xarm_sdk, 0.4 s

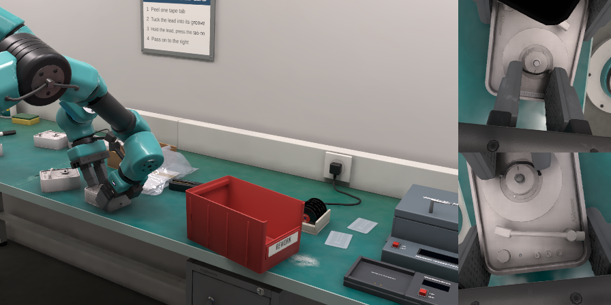R 696 70 779, -18 59 -79, 96 29 0, 84. L 673 137 809, 13 -45 -88, -96 -29 0, 25. Camera 203 -1134 1324, 56 77 -31, 82 -58 3
right.set_servo_cartesian([696.4, 69.9, 778.8, 179.7, -38.1, 107.0])
right.set_gripper_position(759)
left.set_servo_cartesian([673.5, 136.5, 808.7, 179.7, -28.0, -73.1])
left.set_gripper_position(227)

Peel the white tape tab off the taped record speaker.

right.set_servo_cartesian([696.5, 69.7, 779.0, 179.7, -38.2, 107.0])
right.set_gripper_position(651)
left.set_servo_cartesian([674.2, 135.3, 813.7, 179.7, -28.0, -73.1])
left.set_gripper_position(187)
